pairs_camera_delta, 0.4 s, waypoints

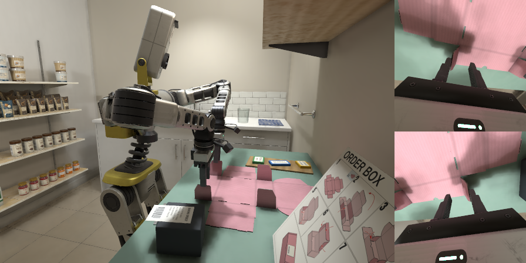R 28 168 789, 3 95 31, -26 31 -92, 43. L 88 123 1005, -3 100 9, -26 8 -96, 42. Base. Camera 405, 0 -98 -20

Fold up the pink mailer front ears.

R: position x=+12 y=-3 z=+44 rotation rx=+6.7 ry=+0.4 rz=-1.9 grip=-15 | L: position x=-11 y=+16 z=-42 rotation rx=-6.8 ry=-0.5 rz=+1.6 grip=-14 | base forward=+0 left=+0 turn_left=+0.0
